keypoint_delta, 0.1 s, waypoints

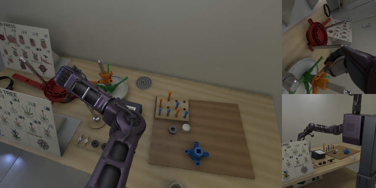R -289 538 446, 32 86 40, -83 5 55, 4, tips 12 28 104, 20 45 105, 4 45 105, -8 36 47, -18 35 43. Base. Camera 747, -4 83 56, 100 5 0

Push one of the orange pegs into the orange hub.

R502503503495501502503500497t499510497i500497499m501493496r500500500l500500500 B500500500
